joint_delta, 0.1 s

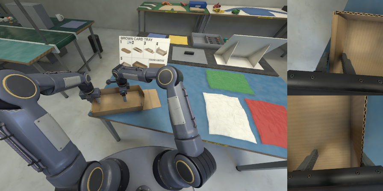R joints -18 66 24 61 -41 72 -42, 548 71 15, 1 1 -100, 100 4 1, 88. L joints -3 32 -10 94 -19 54 8, 491 268 36, 0 1 -100, 3 -100 -1, 31. Torso joints 398. Base. Camera 47 -9 625, 62 -8 -78, -13 -99 0

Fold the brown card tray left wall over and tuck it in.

R500500493517489479510499 L476508485504473499530505 B500500500
